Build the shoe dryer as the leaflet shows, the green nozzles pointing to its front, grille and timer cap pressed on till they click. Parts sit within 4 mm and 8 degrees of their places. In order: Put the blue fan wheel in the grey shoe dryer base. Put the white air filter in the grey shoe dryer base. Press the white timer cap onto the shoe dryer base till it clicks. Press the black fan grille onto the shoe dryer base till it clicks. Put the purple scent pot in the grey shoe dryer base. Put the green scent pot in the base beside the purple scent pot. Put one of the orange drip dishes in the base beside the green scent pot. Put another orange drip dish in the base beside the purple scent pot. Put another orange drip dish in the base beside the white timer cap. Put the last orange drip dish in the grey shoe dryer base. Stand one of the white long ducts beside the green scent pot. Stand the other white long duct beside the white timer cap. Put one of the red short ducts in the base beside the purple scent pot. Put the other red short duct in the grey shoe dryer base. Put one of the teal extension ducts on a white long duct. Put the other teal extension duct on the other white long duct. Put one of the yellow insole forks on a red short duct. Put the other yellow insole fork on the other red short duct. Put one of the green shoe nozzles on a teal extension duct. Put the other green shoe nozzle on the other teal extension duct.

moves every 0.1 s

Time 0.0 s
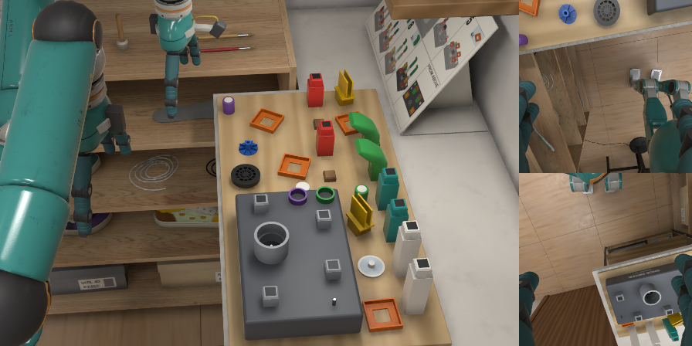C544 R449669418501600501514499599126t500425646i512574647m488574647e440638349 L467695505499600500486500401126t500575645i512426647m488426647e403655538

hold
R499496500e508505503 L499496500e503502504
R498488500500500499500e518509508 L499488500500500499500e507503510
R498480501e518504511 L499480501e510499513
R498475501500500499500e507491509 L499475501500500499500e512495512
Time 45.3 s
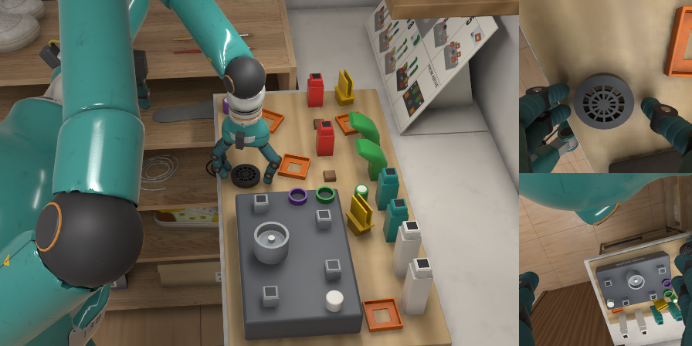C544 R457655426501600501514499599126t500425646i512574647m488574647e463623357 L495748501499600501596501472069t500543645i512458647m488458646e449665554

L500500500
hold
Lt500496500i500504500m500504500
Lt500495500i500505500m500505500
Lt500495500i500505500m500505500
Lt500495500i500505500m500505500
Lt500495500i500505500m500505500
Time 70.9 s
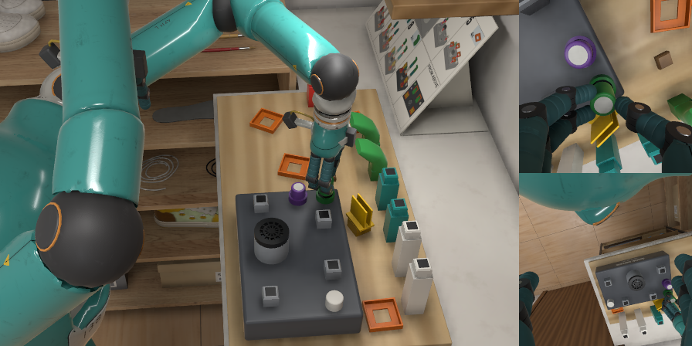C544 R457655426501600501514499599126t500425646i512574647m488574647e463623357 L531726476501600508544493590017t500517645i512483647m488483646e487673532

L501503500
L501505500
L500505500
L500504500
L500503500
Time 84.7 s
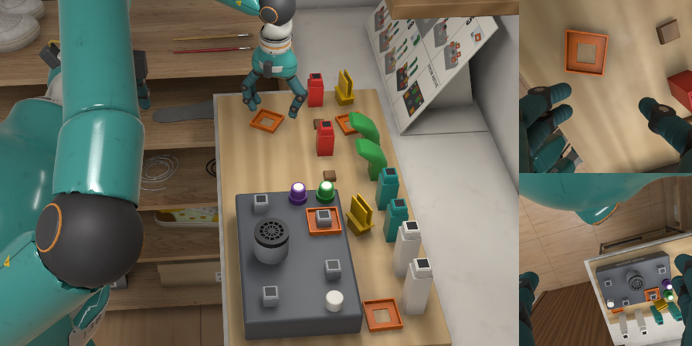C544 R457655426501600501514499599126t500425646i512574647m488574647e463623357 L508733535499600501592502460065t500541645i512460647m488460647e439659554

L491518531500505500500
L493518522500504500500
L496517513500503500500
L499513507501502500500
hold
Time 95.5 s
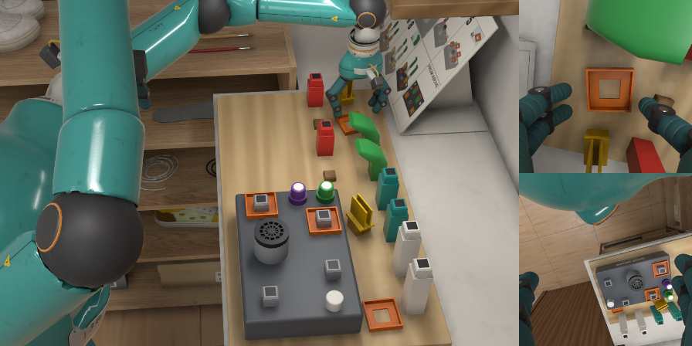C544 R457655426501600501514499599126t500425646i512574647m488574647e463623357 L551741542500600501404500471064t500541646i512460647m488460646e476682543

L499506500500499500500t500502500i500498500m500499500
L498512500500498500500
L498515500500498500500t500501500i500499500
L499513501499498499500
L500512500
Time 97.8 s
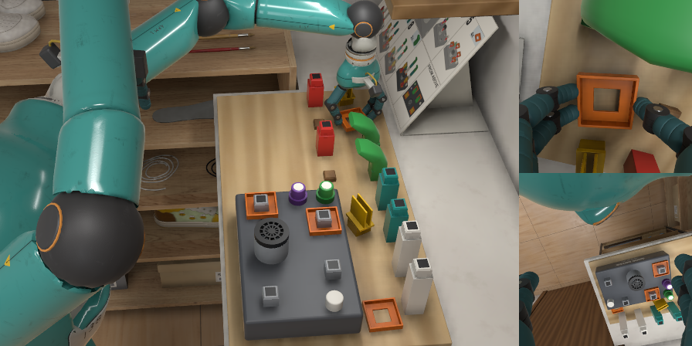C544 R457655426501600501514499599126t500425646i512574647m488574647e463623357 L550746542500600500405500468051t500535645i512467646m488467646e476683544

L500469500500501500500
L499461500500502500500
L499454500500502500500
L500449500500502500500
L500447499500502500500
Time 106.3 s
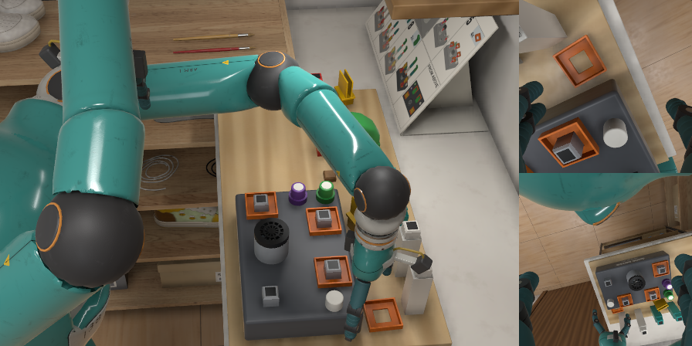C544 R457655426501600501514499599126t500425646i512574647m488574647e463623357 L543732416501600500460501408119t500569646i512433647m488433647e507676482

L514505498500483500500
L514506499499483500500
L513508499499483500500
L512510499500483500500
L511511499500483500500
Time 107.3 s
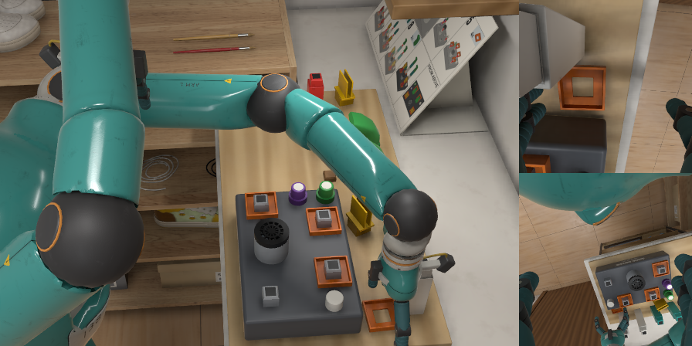C544 R457655426501600501514499599126t500425646i512574647m488574647e463623357 L553742415500600500511500401119t500569646i512433647m488433647e508682474

L501501500
hold
hold
L499506500
L499511500
L500514500501500499500
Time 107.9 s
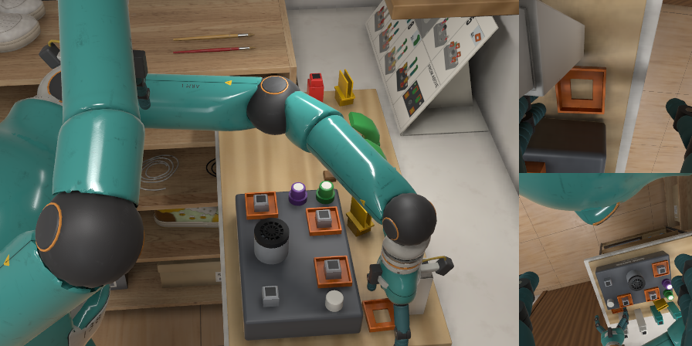C544 R457655426501600501514499599126t500425646i512574647m488574647e463623357 L553744415500600500512500401119t500569646i512433647m488433647e508683474

L500513500
L499511500
L500508500
L500505500
hold
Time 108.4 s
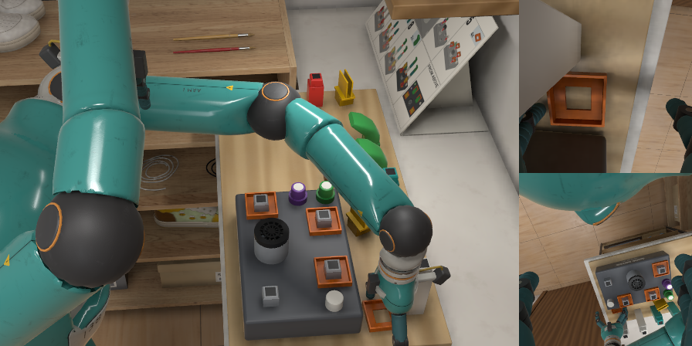C544 R457655426501600501514499599126t500425646i512574647m488574647e463623357 L553749415501600501512501401119t500569646i512433647m488433647e508686474

hold
hold
Lt500491500i500508500m500508500
Lt500488500i500511500m500512500
Li500511500m500511500
Lt500493500i500511500m500511500
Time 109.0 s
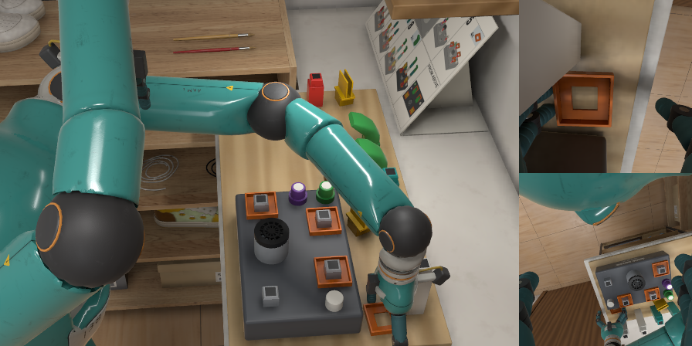C544 R457655426501600501514499599126t500425646i512574647m488574647e463623357 L553749415501600501512501401096t500557646i512444647m488444647e508686474

Li500511500m500512500
Lt500495500i500511500m500511500
Lt500494500i500511500m500511500
Lt500492499i500504500m500505500
Lt500492500i500505500m500505500
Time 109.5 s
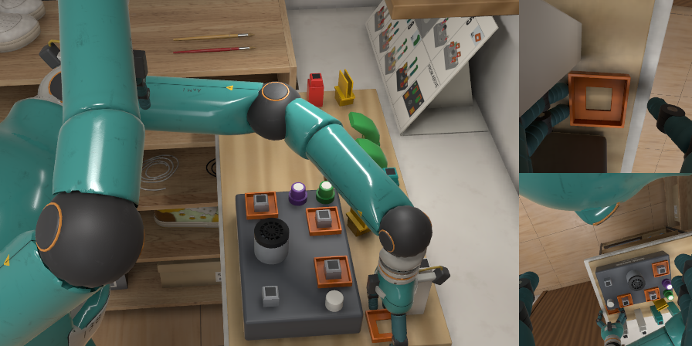C544 R457655426501600501514499599126t500425646i512574647m488574647e463623357 L553749415501600501512501401074t500548646i512457647m488457647e508686474

Lt500491500
Lt500501500i500504500m500504500
Lt500494499i500509499m500509499
Lt500487498i500513498m500514498
Lt500483498i500512498m500513498
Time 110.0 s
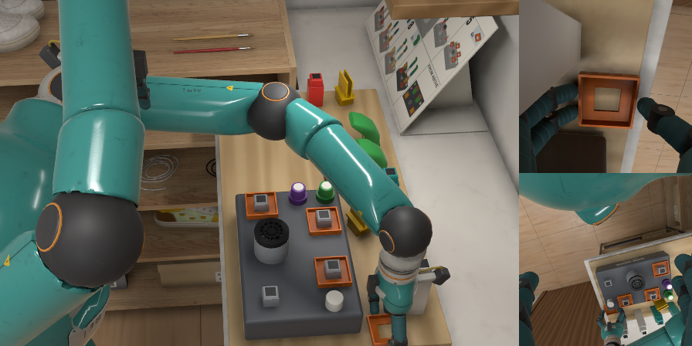C544 R457655426501600501514499599126t500425646i512574647m488574647e463623357 L553749415501600501512501401053t500537645i512468646m488467646e508686474

Lt500502501i500494501m500494501
Lt500505501i500491501m500491501
Lt500506501i500490501m500491501
Lt500502500i500496500
Li500499500
Lt500495500i500505500m500504500
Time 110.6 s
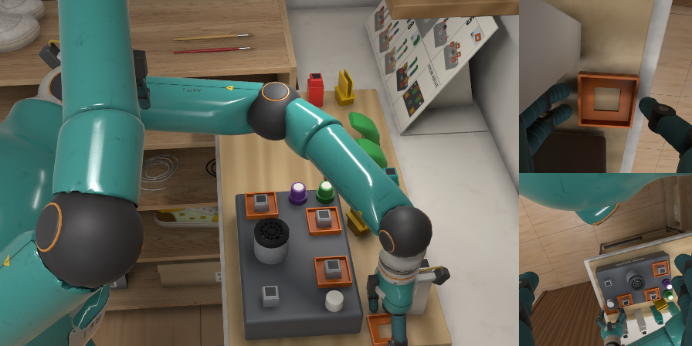C544 R457655426501600501514499599126t500425646i512574647m488574647e463623357 L553749415501600501512501401066t500542646i512459647m488459647e508686474

Lm500505500
Lt500495500i500505500
Lt500495500i500505500m500505500
Lt500494500i500505500m500505500
Lt500494500i500505500m500505500
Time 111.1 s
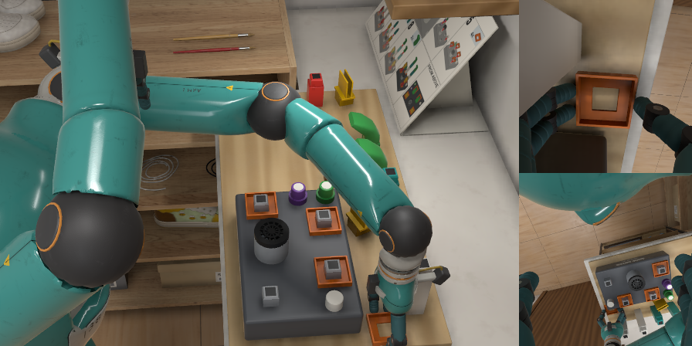C544 R457655426501600501514499599126t500425646i512574647m488574647e463623357 L552749415501600501512501401054t500535646i512465647m488463647e508686474

Lt500500499i500500499m500505500
Lt500496498i500503499m500502499
Lt500489497i500508498m500507498
Lt500482496i500513498m500511498
L500496500t500482496i500514498m500513498
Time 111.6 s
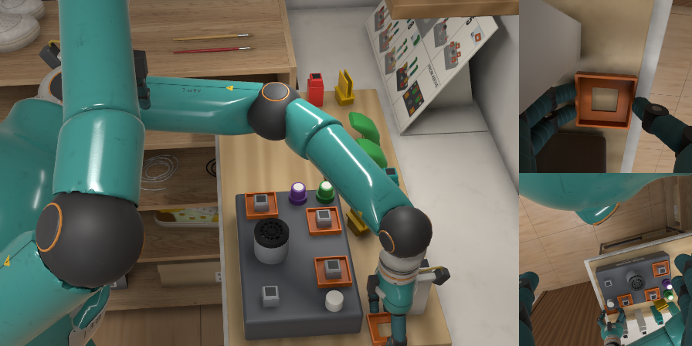C544 R457655426501600501514499599126t500425646i512574647m488574647e463623357 L553749415501600501512501401051t500533645i512465646m488465646e508686474

L500487500
L500477500
L500470500
L500463500i500514497
L500456501
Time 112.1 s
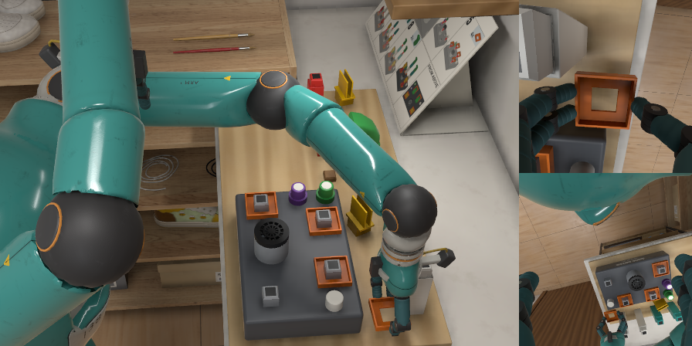C544 R457655426501600501514499599126t500425646i512574647m488574647e463623357 L553736415501600501512501401051t500533645i512465647m488465646e507679474

L494454501
L483458501
L470469503500501501500
L458483505500502501500
L450494506
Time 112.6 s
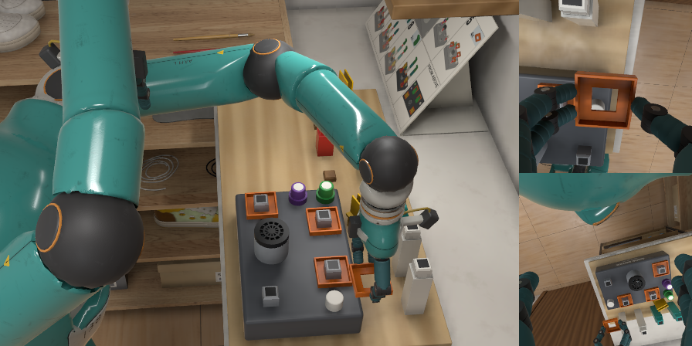C544 R457655426501600501514499599126t500425646i512574647m488574647e463623357 L540717416501600501510501401051t500533645i512466646m488465646e506669481

L447501506501501500500
L448505505500502501500e497496520
L451507505
L455510504500501501500
L463513503
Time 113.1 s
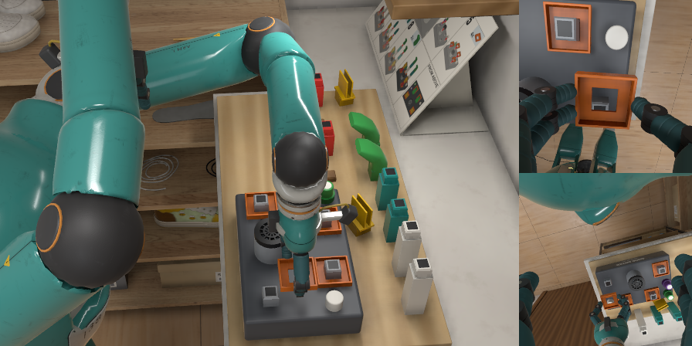C544 R457655426501600501514499599126t500425646i512574647m488574647e463623357 L513719419502600501508501400051t500533645i512466646m488465646e505667493

L473516502
L484516502500501501500
L492513501
L497506500500500501500
hold
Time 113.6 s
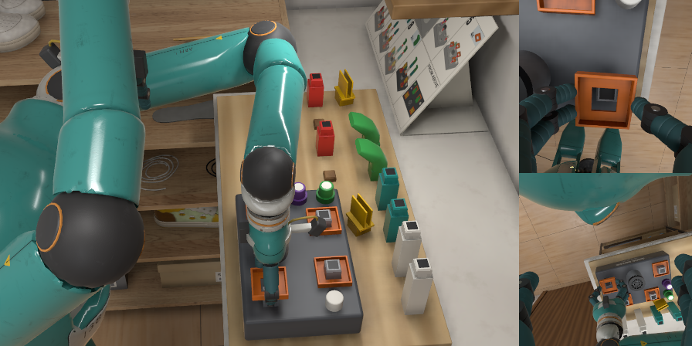C544 R457655426501600501514499599126t500425646i512574647m488574647e463623357 L505726420501600501507501400051t500533645i512466646m488465646e505670494

hold
L502502499501499500500
L503504498501498499500
L502505498
L500505499
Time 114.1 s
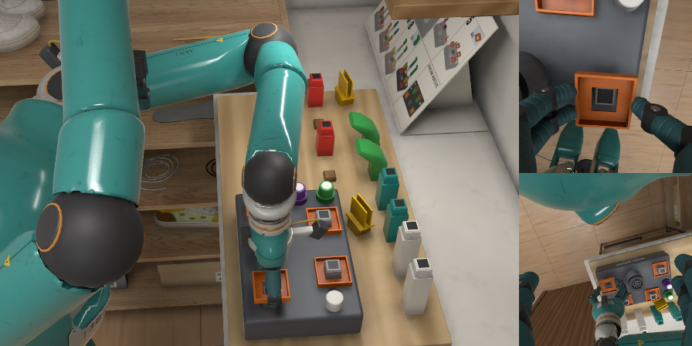C544 R457655426501600501514499599126t500425646i512574647m488574647e463623357 L506727419501600502509502400051t500533645i512466646m488465646e505671493

L500505500
L500504500
L500505500
L500505500
L500506500
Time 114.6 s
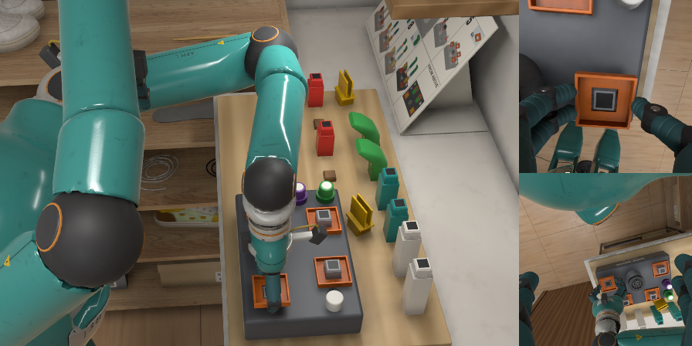C544 R457655426501600501514499599126t500425646i512574647m488574647e463623357 L506730419501600502509502400051t500533645i512466646m488465646e505672493

L500507500
L500507500
L500506500
L500506500
L500506500
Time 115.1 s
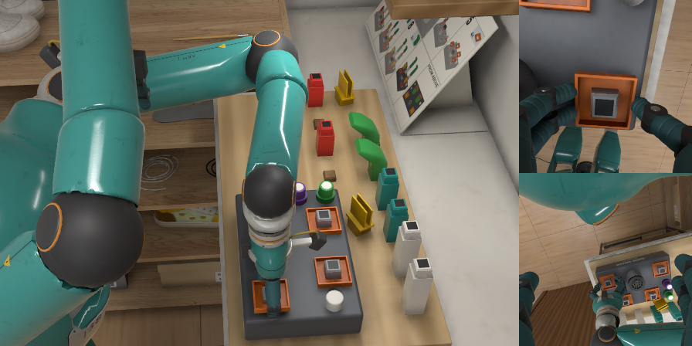C544 R457655426501600501514499599126t500425646i512574647m488574647e463623357 L506733419501600502509502400051t500533645i512466646m488465646e506674493

L500504500
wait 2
Lt500487497i500511498m500510498
Lt500496500i500504500m500503500
Lt500501500i500499500m500499500
Lt500502500i500498500m500498500
Lt500503500i500497500m500497500
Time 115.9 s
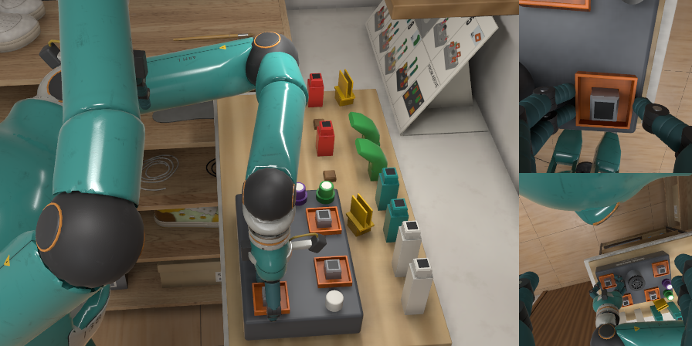C544 R457655426501600501514499599126t500425646i512574647m488574647e463623357 L506734419501600502509502400055t500535646i512464647m488463646e506675493

Lt500504500i500496500m500496500
Lt500506500i500495500m500495500
Li500497500m500498500
Li500499500
hold
L500498500
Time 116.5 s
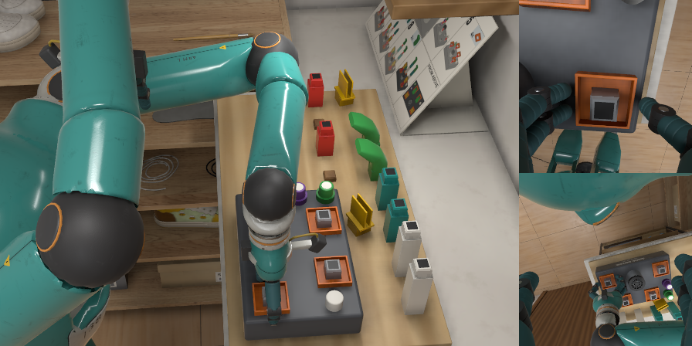C544 R457655426501600501514499599126t500425646i512574647m488574647e463623357 L506734419501600502509502400065t500541646i512460647m488459646e506675493

L500489500
L502479500
L510472501
L520470503
L533475504
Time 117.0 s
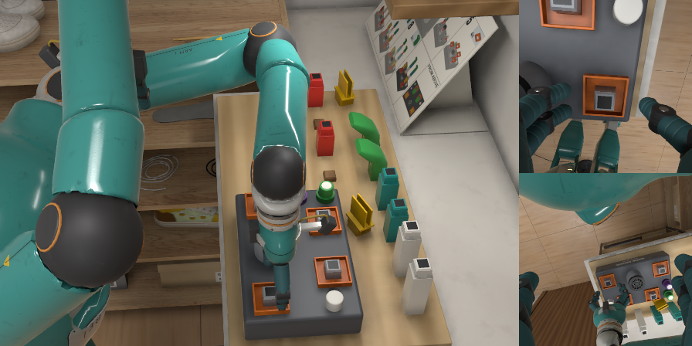C544 R457655426501600501514499599126t500425646i512574647m488574647e463623357 L510723420501600502509502400065t500542646i512460647m488459646e505670493

L545480505
L551485506500501500500e500495494
L552488506e500495492
L552490507
L552491507500501500500
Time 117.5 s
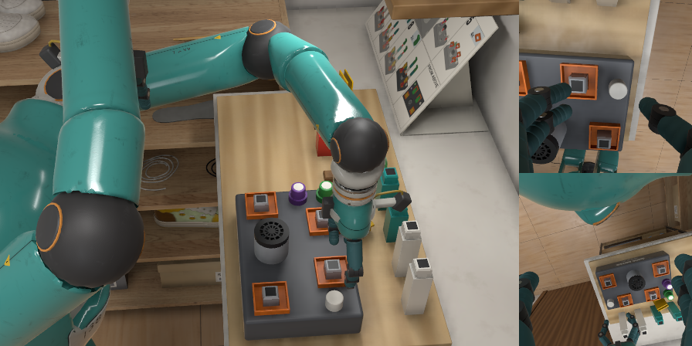C544 R457655426501600501514499599126t500425646i512574647m488574647e463623357 L537715423500600502508502400065t500542646i512460647m488459646e505667489

L551492506
L550494506
L544500505
L535505504
L524510502
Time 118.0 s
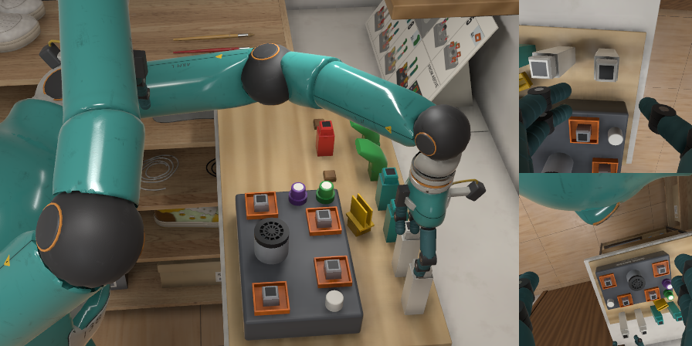C544 R457655426501600501514499599126t500425646i512574647m488574647e463623357 L562714426499600501507501400065t500542646i512460647m488459646e506668473

L514513501
L507510501500500499500
hold
hold
hold
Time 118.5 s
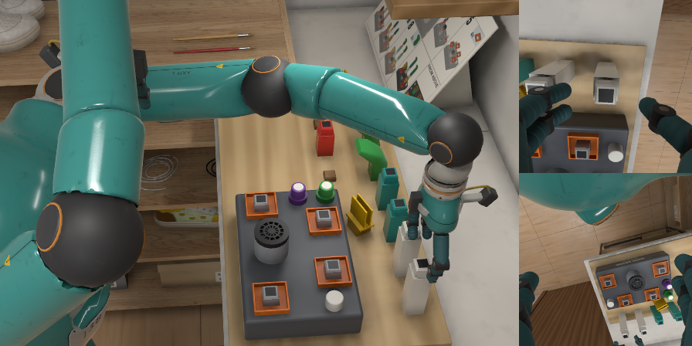C544 R457655426501600501514499599126t500425646i512574647m488574647e463623357 L565717427500600501507501400065t500542646i512460647m488459646e506670470

L499507499t500492500i500508500m500508500
L499514499t500498500i500502500m500502500
L500518500t500492499i500506499m500506499
L500519500t500495500i500505500m500505500
L500519500
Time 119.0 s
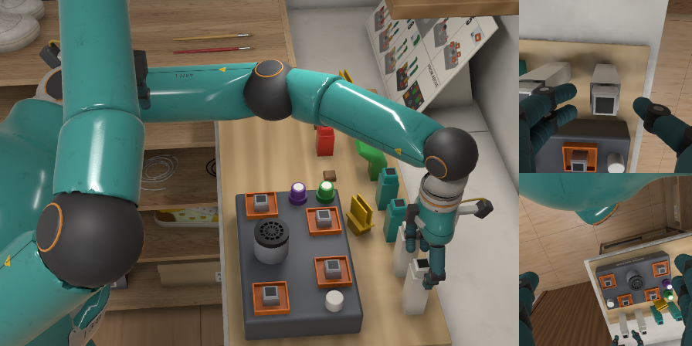C544 R457655426501600501514499599126t500425646i512574647m488574647e463623357 L565723426500600501507501400054t500536645i512465646m488465646e507673472

L500517500t500497500i500504500m500504500
L500513500t500494499i500504500m500504500
L500510500t500499500i500502500m500502500
L500505500t500494499i500505499m500504499
L500502500t500502500i500500501m500500501
